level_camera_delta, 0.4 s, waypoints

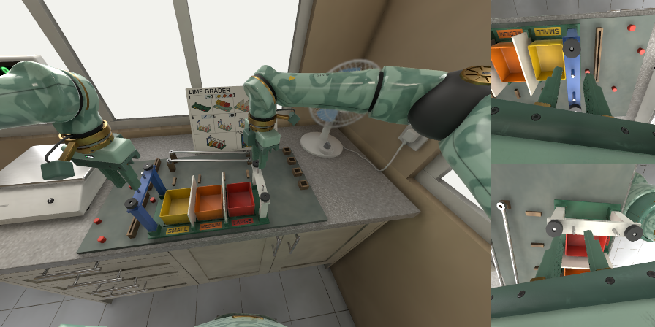R 40 340 365, 0 100 0, 42 0 -91, 31. L -283 306 249, 0 100 0, -99 0 14, 31. Base. Camera 533, 0 70 72, 100 0 0

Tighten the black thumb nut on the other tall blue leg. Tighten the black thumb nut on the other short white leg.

R496502522500410500500 L504500478499408500500 B500500500
